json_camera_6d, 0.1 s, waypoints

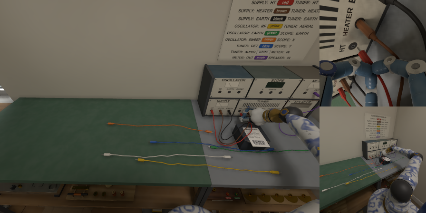R 483 63 836, -22 11 97, -14 98 -14, 1, tips 0 -9 131, 9 2 133, -7 1 134. Base. Head 1 39. Camera 620, 0 -78 -63
{"arm": {"position": [0.483, 0.063, 0.836], "rotation": [0.964, 0.168, 0.204, -0.140, 0.980, -0.143], "gripper": 0.001, "thumb": [0.000, -0.009, 0.131], "index": [0.009, 0.002, 0.133], "middle": [-0.007, 0.001, 0.134]}, "base": [0.000, 0.000, 0.000], "head": [0.020, 0.680]}

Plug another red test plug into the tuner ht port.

{"arm": {"position": [0.482, 0.061, 0.835], "rotation": [0.963, 0.167, 0.212, -0.152, 0.985, -0.082], "gripper": 0.009, "thumb": [0.000, 0.004, 0.121], "index": [-0.013, -0.008, 0.112], "middle": [0.016, -0.010, 0.112]}, "base": [0.000, 0.000, 0.000], "head": [0.020, 0.682]}
